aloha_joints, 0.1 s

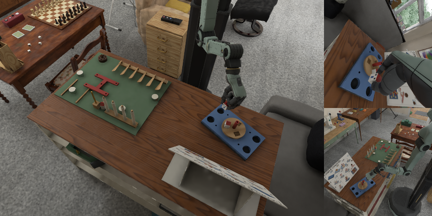R joints -34 6 116 -4 -81 -31, 527 280 1001, 31 -22 -92, 56 83 -1, 13, tips 20 33 148, 21 75 150, 8 54 76, -13 52 67. Torso joints 759. Base. Camera 1226 194 1851, -53 -20 -82, -38 92 2
[-0.597, 0.108, 2.025, -0.062, -1.408, -0.533, 0.11, 0.020, 0.033, 0.148, 0.021, 0.075, 0.150, 0.008, 0.054, 0.076, -0.013, 0.052, 0.067, 0.759, 0.000, 0.000, 0.000]

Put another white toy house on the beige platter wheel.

[-0.622, 0.175, 1.895, 0.022, -1.331, -0.617, 0.00, 0.020, 0.040, 0.147, 0.022, 0.068, 0.148, 0.008, 0.054, 0.076, -0.013, 0.052, 0.067, 0.759, 0.000, 0.000, 0.000]
